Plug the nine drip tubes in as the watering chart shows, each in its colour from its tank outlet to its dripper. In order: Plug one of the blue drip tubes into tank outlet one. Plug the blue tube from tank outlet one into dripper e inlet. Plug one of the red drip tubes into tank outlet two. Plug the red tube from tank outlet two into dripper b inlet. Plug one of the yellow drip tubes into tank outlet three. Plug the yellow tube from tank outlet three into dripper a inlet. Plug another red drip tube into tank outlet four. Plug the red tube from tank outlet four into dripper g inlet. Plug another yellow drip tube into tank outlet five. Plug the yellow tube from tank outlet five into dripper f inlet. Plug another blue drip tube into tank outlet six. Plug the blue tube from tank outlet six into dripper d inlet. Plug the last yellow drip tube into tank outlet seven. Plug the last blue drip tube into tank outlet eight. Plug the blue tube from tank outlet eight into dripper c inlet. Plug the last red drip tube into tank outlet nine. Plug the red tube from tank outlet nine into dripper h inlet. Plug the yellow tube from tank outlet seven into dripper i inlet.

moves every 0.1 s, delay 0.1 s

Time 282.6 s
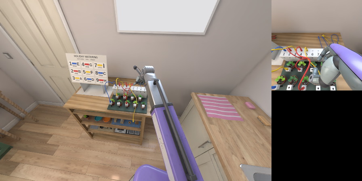C542 R497628405441581500545533583009t518528604i518568605m506536587r492531578l482532570e521588354 E518543

R498540461494517496500
R498545465495515496500
R499548469495514496500
R499550471495513496500
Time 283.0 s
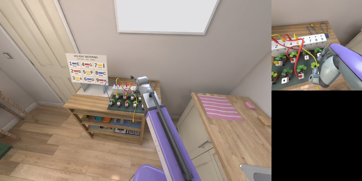C542 R497644391446584507564535568009t518528604i518568605m506536587r492531578l482532570e515601340 E518543

R499551472495512496500
R499551472496512497500
R499551472496512497500
R499550472495512497500
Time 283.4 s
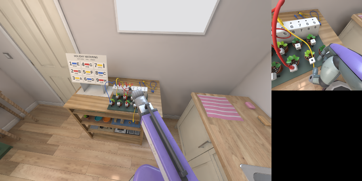C542 R496663381451586511575536555009t518528604i518568605m506536587r492531578l482532570e511612334 E518543

R499550473495512497500
R499550473496512497500
R499550473496512496500
R500548473495512496500
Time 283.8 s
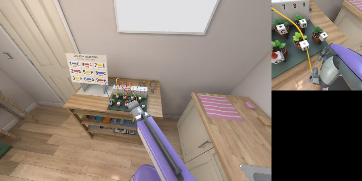C542 R496686369457589514586535538009t518528604i518568605m506536587r492531578l482532570e505632325 E518543

R500541477496510497500
R500531483497508498500
R500517490
hold
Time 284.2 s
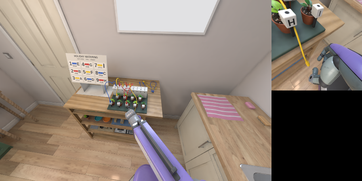C542 R495701361462591516591533525009t518528604i518568605m506536587r492531578l482532570e502642321 E518543

hold
hold
hold
R501500500
R501501500
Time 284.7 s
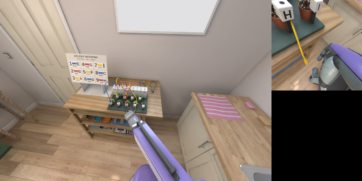C542 R495702361462591515591533524009t518528604i518568605m506536587r492531578l482532570e502642321 E518543

R501501501
hold
hold
hold
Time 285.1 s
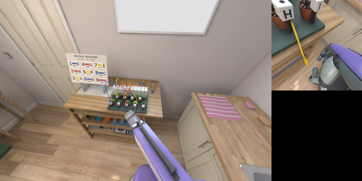C542 R495702361462591515591533524009t518528604i518568605m506536587r492531578l482532570e502642322 E518543

R500510503499500497500
R500520506497499494500
R500517505
R501507502
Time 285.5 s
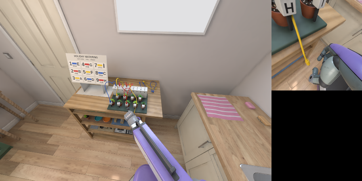C542 R495706362466593514592530524009t518528604i518568605m506536587r492531578l482532570e500646324 E518543

R501500499500500499500
hold
hold
R499500503
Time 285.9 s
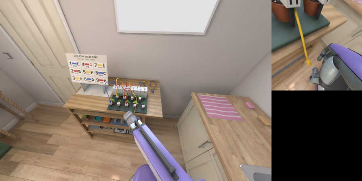C542 R495708363468594512593528524009t518528604i518568605m506536587r492531578l482532570e499647325 E518543

R498501506
R496503510
R495505512
R495506512
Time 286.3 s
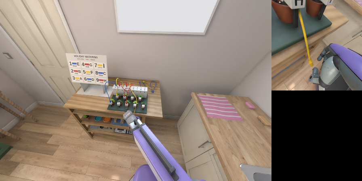C542 R494709365468594512593528524009t518528604i518568605m506536587r492531578l482532570e498648327 E518543

R497504509
R499502504
hold
R501499500t500502500i500499500
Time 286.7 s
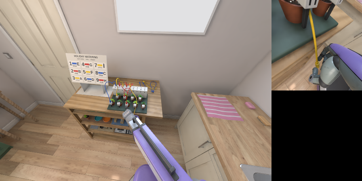C542 R493711369468594512593528524009t518528604i518568605m506536587r492531578l482532570e496650331 E518543

Rt500505500i501495500
hold
Ri501495499
Rt500502500i500495499
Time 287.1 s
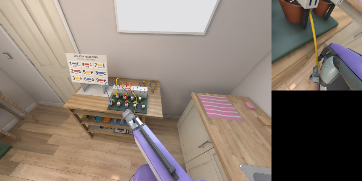C542 R493711369468594512593528524003t518532604i518564605m506536587r492531578l482532570e496650331 E518543

Ri500495499
Rt500502500i501495499
Rt500500499i500499500
Rt501504497i501495497m500499498r500499498l500500499
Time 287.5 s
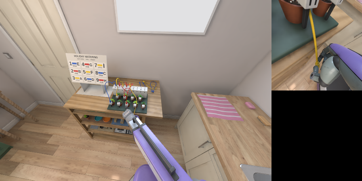C542 R493711369468594512593528524000t518533604i519559604m506536587r492531578l482532570e496650331 E518543

Rt501510494i502491493m501498496r500499496l501499497
R500498498t502513493i503487491m501498496l502499496
R500492493i502488492m500498496r500499496l502500496
R500485488t501513494i502487492m500498496r500499496l502500496
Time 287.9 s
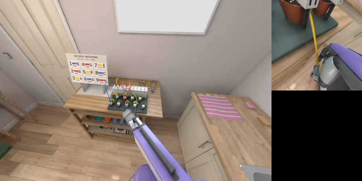C542 R493710368468594512593528524000t518536603i519558603m507534583r492531575l483531567e496649330 E518543

R504478489m500499496r500499496l501499496
R508473494m500499496r500499496l501499496
R513466498t501510494i501488492m500499496r500499496l501499496
R515460499t501506497i500491495m500499496r500499496
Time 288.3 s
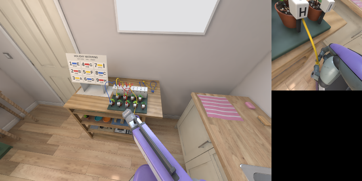C542 R494701365468594513593528524000t517537603i521558604m507533578r492529570l484530561e498641327 E518543

R517455501t502507496i501490494m500499496r500499496l500500498
R517454505t501509495i502489493m500499496r500499496
R516452512t501510494i502487492m500500497r500500496l500501499
R514451517501500500500t501512493i502486491m500500497l500501499
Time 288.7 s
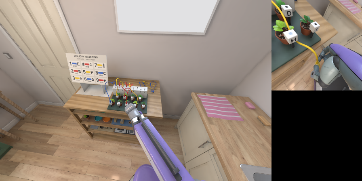C542 R500686366468594512593528524000t518536604i519558604m507531574r492528567l483530558e503630327 E518543

R505452521503499501500t502512492i503486490m500501498
R493456522507497501500m500501498r500501497
R475467520512495502500
R460479515516494502500t501513493i503487491
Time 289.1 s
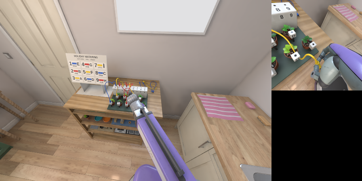C542 R502668373467593515592528527000t518538603i519556603m507532570r492529565l483531557e504615332 E518543

R452487513518494503500t501511495i502491495l501500500
R450489513519494503500
R450489513519493503500t501511494i502490494
R450490513519493503500t501512493i502489493
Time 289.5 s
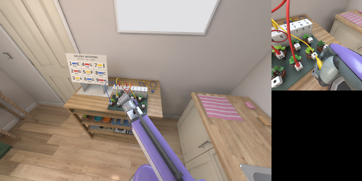C542 R482661381462586535588522542000t518542602i520551601m507532569r493529564l483531556e489615327 E518543

R453496514517494503500i502489492r499500499
R459502514515495503500t502512492
R476504509i502489491
R491502503504498502500
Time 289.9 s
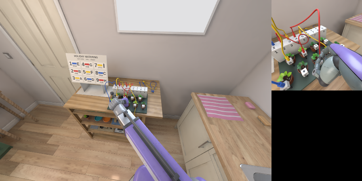C542 R465659387457576548584515552000t517542602i520551602m507533570r492529564l483531556e481619326 E518543

R500500500501499501500
Ri502490492
Rt501506496i501495495m500499498r500499497l500500498
Rt500501499i500499498l500500497
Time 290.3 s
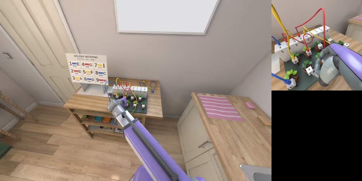C542 R463659388455574549583515554000t518542602i520551602m507533570r492529564l483531556e479620326 E518543

Rt500498500i500501499m501500500r500500499l501500500
Rm500501504r499501502l501500505
Rm500501506r499501505l501500507
Rm499501507r499501505l501500507
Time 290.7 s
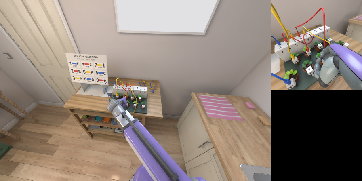C542 R463660388455574549583515554000t517540603i520553601m507532570r492529563l483531556e479621326 E518543

Rt501506497i502495497m500501505r500501503
R501499497t501509495i502493495
R504500486t501503498i500497498m500501503r500500502l501500502
R508503473500501500500t500492501i498508502m500502507r500500505l500501505
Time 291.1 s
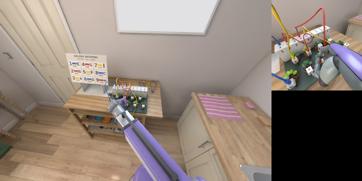C542 R463660387455574549583515554000t517542602i522551600m507533576r492530569l483530561e479621325 E518543

R514513463499505500500t499487501i498518505m499503508r499500506
R518525462498510499500t499487503m499502507
R521535468498515498500t500491503r500501503l500501502
R521541475497518498500t501496501i499503501r500501502l500501502
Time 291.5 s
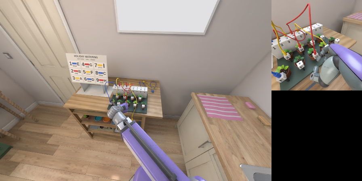C542 R467665375458575552586515548005t517531603i519566605m506536585r491530575l483531566e482624314 E518543

R522544478497519498500i499500500m500500501r500501502l500501502
R522545479496520498500t500500499l500501504
R522544480496520498500
R522544481496520497500l500500502
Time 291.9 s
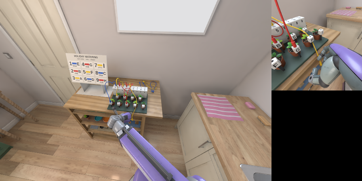C542 R477684365476578558597514521010t517527604i518569605m506536587r491531578l482532569e480640309 E518543

R522544480496519497500
R521543480496519498500t500501500
R518536484497516498500
R514528488498513498500
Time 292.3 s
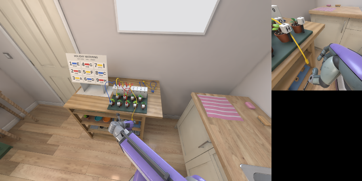C542 R485699358491580559599512499010t517527604i518569605m506536587r491531579l482532570e479651309 E518543

R508516493498508499500
R504506497
hold
hold
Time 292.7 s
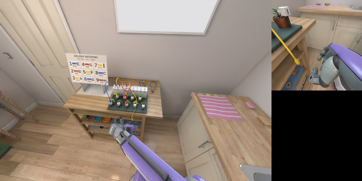C542 R489707355500582558599510486010t517528604i518569605m506536587r491531579l482532570e478657310 E518543

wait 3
R500498499
hold
hold
R501500500
